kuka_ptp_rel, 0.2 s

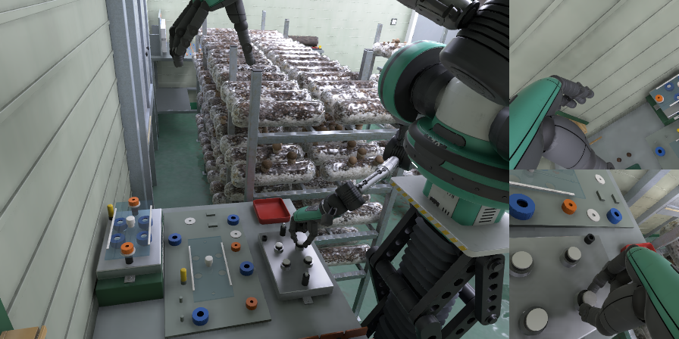R joints -28 22 -28 127 -33 -85 81, 259 -193 55, 1 1 -100, 71 -71 0, 6, tips 16 32 124, 16 62 125, 7 45 63, -10 43 56, -22 42 51. L joints 120 5 -85 62 -98 91 -124, 532 -50 605, 0 0 -100, -100 0 0, 96, tips 15 12 123, 21 -106 124, 4 -106 125, -13 -107 122, -28 -104 102. Torso joints 449. Base. Camera 603 526 720, -22 -85 -48, -97 22 6

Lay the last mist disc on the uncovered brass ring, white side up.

R: PTP_REL {A1 -0.01, A2 -0.04, A3 0.02, A4 0.34, A5 -0.03, A6 -0.26, A7 -0.21}
R: GRIP(0.0)
L: PTP_REL {A1 0.03, A2 0.14, A3 0.03, A4 0.24, A5 0.01, A6 0.04, A7 0.10}
